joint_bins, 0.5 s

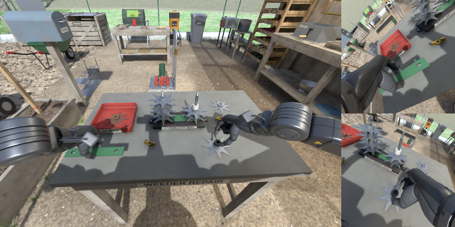R joints 95 73 -87 128 -110 54 -117, 453 -208 57, -3 34 -94, 100 9 0, 26, tips 15 18 124, 15 76 125, 6 44 74, -10 40 66, -22 39 59. L joints 94 71 -81 139 59 -81 69, 412 239 63, 0 0 -100, -100 0 0, 25, tips 15 -26 125, 24 -66 126, 6 -66 126, -10 -43 56, -22 -42 51. Torso joints 203. Base. Head -3 34. Camera 149 -4 455, 75 -4 -66, -5 -100 1

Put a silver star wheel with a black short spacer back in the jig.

113 129 122 127 109 115 133 53 128 131 128 128 125 128 128 128 128 128 128 128 128 128 128 128 128 128 128 128 128 128 26 128 128 128 128 128 128 128 128 128 128 128 128 128 128 128 128 128 128 128 128 128
